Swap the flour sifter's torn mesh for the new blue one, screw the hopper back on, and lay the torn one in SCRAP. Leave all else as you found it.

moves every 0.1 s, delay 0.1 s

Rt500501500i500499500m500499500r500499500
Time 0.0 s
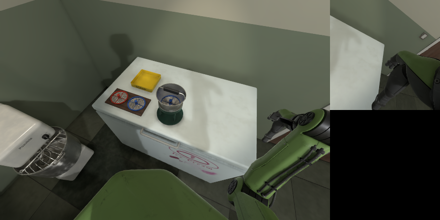C555 R604610304500600500560500580096t515488623i521606624m504606625r487607622e566620249

R504499504500501501500t500509501i500491501m500491500r500491500
R509498510499502502500t500511501i500487501m500488500r500488500
R520496522497506506500t500515501i500486501m500488500r500488500
R531493534494511511500t500513500i500488500m500488500r500488500
R536493539492514514500t500513500i500488500m500488500r500488500
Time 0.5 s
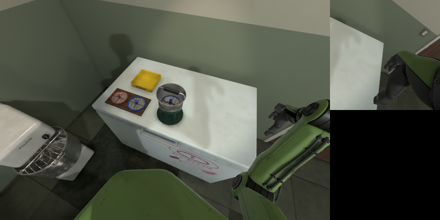C555 R609609310494600497565506576076t515501624i521591626m504594625r488594622e570617252

R534494536490515515500t500512500i500489500m500488500r500488500
R529496530489515515500t500506500i500495500m500490500r500494500
R523495524489514514500t500504500i500496500m500495500r500495500
R519496519489513513500t500498500i500499500m500499500r500496500
R514497513491509510500t500507499i500494499m500498499
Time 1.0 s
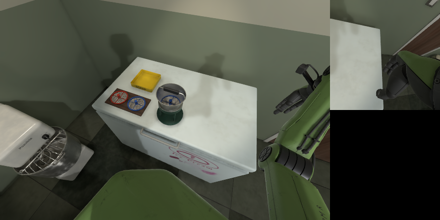C555 R622606325465592484575538554050t515514624i521579626m504579625r488581622e584592268

R509499508493506507500t500501500i500499500m500498500
R504500503t500508499i500495499m500497499
Rt500499500i500502500m500500501
hold
hold
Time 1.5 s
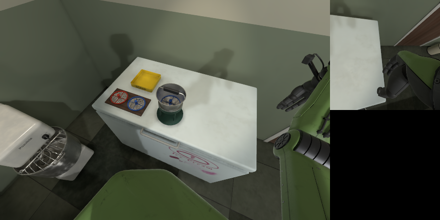C555 R625605328456587479575549544043t515518624i521576625m504578625r488578622e588579272

hold
B499500505
B498500515
B496500528
R498499501 B495500539
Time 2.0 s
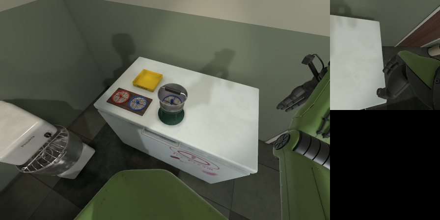C555 R625606328456587480575548545047t515516624i521578625m504578626r488578622e589579272

B493500550
B491500559
R499500501 B490499567
B489499574
B489499579
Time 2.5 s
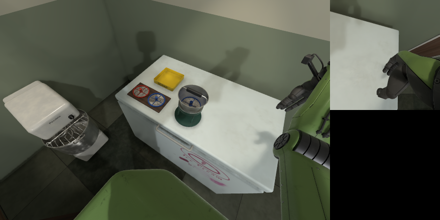C555 R625605329456587480575548545047t515516624i521578625m504578626r488578622e590579270

B488499581
B488499583
B488499583
B489499581
B489499576
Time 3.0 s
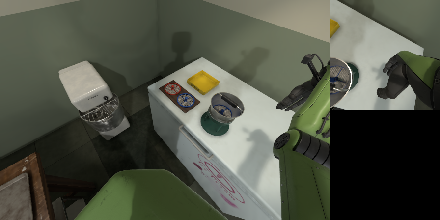C555 R625605329456587480575548545047t515516624i521578625m504578626r488578622e590579270

B490499570
B491499562
B492499554
B493500544
B495500534
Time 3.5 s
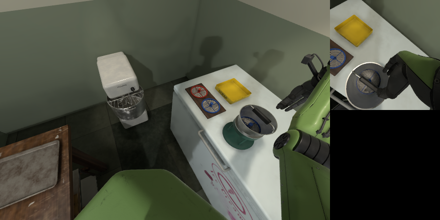C555 R625605329456587480575548545047t515516624i521578625m504578626r488578622e589579271

R501500499 B497500522
hold
R502500499
hold
hold
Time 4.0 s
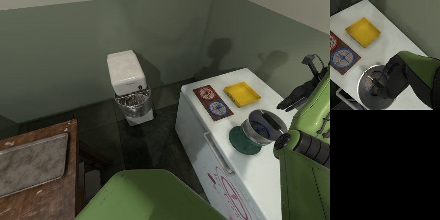C555 R626605328456587479575548545047t515516624i521578625m504578626r488578622e588579272

hold
hold
R500500498502501498500t500497500i500502500m500502499r500503500
R499500495505501495500
R496502490507501493500
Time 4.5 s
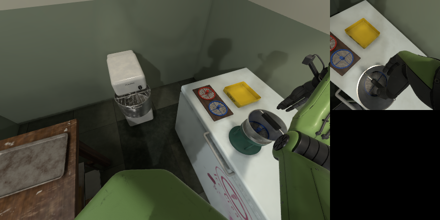C555 R626605328457589482577546545049t515515624i521579625m504579625r488579622e588580272

R493506487507502494500m500501500
R494513490500501500500
R496519496492500507500
R497522499488498510500
R496523499489497509500
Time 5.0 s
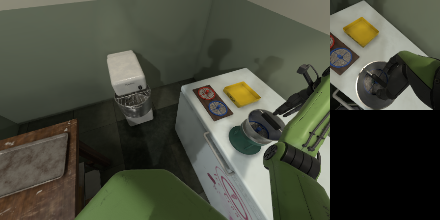C555 R623611324457589482577546544051t515513624i521580625m504580625r488581622e586590268

R493526495492494506500
R491530491495490503500
R492533487496482502500
R495530485496474502500
R499525484495466503500
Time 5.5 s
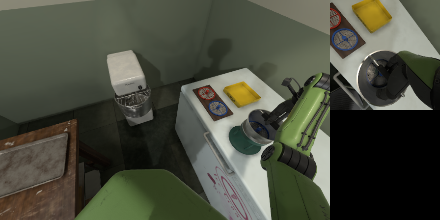C555 R620626319456582462563558552052t515513624i521580625m504580625r488581622e585591268

R503518484496462503500
R505512488497463502500
R506508492499466502500
R506505496500471501500
R505505499501475500500
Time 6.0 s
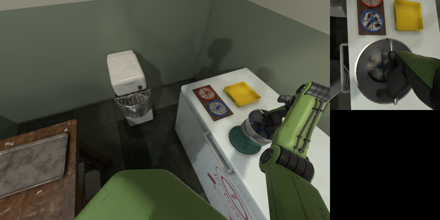C555 R623633312485578439520563575052t515513624i521580625m504580625r488581622e585593267

R504505501501478500500
R502505501501477500500i500501500
R501504500500476501500t494503500
R501504500499477501500t492504500
R501504499500481500500t494506500i500498500m500499500r500494500
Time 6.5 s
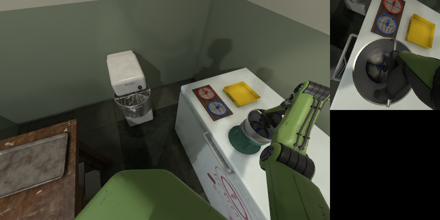C555 R625634314506579439492561578056t520509624i521580625m504580625r488581622e584592269

R501503498500486500500t496512500i500495500m500498500
R502503497500491500500t499518499i500492500m500496500
Rt499517498i500492499
R504502495t499508500i500497500m500499500
Rt498499500i500502500m500501500
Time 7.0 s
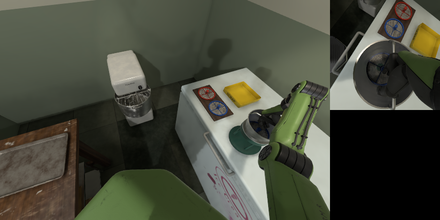C555 R626634314516579441480561577036t517523623i521572625m504577625r488575622e584592269

R503501496499500500500t498495501i500504501m500502500
R501499498500505500500t498492501i500507501m500504500r500504500
R497496500501512500500t499487501i500511501m500509501r500511500
R493490505502522499500t499484500i500514500m500512500r500515500
R488485510504530499500r500512500
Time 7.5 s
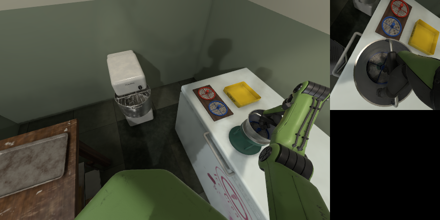C555 R625633313510579440489561578055t515513625i521582626m504583626r488582622e584592268

R486479517507534497500
R485477520510532497500i500502500
R483475518512525497500i500501500
R480476514513519497500
R478481507513513497500
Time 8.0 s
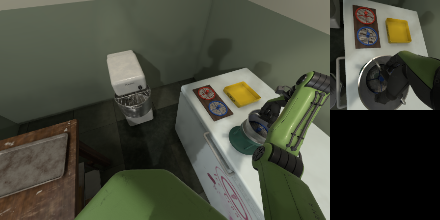C555 R617623322485588455533548582072t515503624i521590626m504591625r487591622e581594269

R478487500511510498500
R478495491510507498500
R480500483510506497500
R481503475510506496500
R483504468510506495500
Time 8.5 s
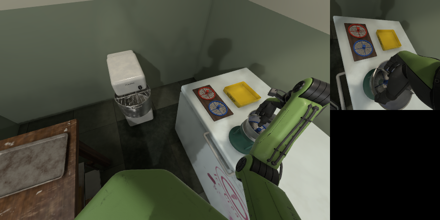C555 R606619319485596477548528583074t515503624i521591625m504593625r488593622e572607263

R491504463508507494500m500497500
R501504461504508494500r499492501
R515503467499507495500r499489501
R527502475496506495500r498491500
R536501488493505497500
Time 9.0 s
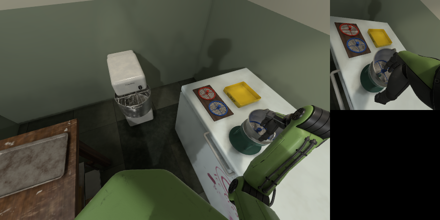C555 R607620304493599487559515579073t515503624i521591625m504590625r489590622e568619249

R540500500491504500500r497498500
R540498512489502504500m500501500r498501500
R538497521488502507500m498505500r500503500
R532497528490501509500r501504500
R524497533494501508500m499504500
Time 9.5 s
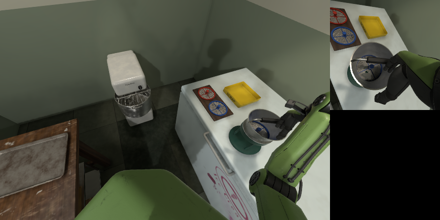C555 R624619307487595471562530572069t515503624i521585626m504590625r487588621e581609254

R511498536499503506500i501507499m500500501
R498499537503505505500i501507499m500499500
R484499532506508504500i501506499
R475498527507510504500
R470499519507510505500i502502500
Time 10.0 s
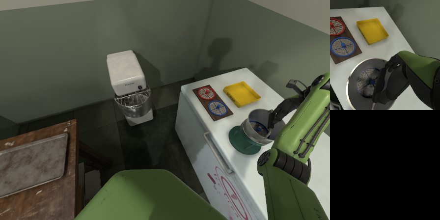C555 R624618323474593475565536567074t515503624i520593625m504591625r488591621e584596265

R468499512506509505500i502500500
R471500504504506504500i502498500
R477500499503504503500i502496500
R487501498503502501500i501496501
R495501500504501498500
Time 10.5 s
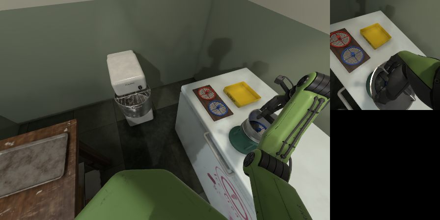C555 R611618327466593486571535562074t515503624i522593625m503592625r488591621e576601266

R502502501504500497500i499499501m501499501
R505501501503500497500
R504501501
hold
Rm500500499
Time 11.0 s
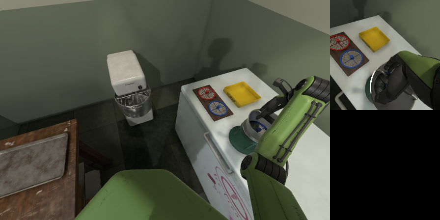C555 R612618327469595491572529563073t515503624i521591626m504591626r488591621e575604265

hold
R500500500t500505501i500497500m500496500r500495500
R503503499502500498500t500506500m500495500
R508505497505500494500r500495500
R514508493510500489500t500503500i500497500m500495500r500495500
R517508490515499483500t500504500i500496500m500495500r500495500
R517506485517499479500t500505500m500495500r500495500
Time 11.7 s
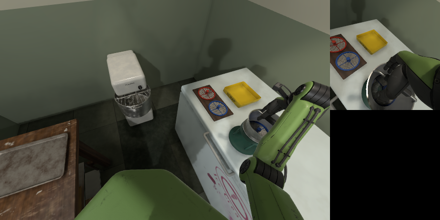C555 R615620326477597498574519565063t515509624i521588626m504585625r488585621e574608260

R515500482517498478500i500496500m500495500r500495500
R509496484513498481500t500504500i500496500m500495500r500495500
R504496489509498487500t500504500i500496500m499495500r500495500
R502497495t500504500i500496500m499495500r500495500
R501499499501500498500t500504500i500495500m500495500r500495500
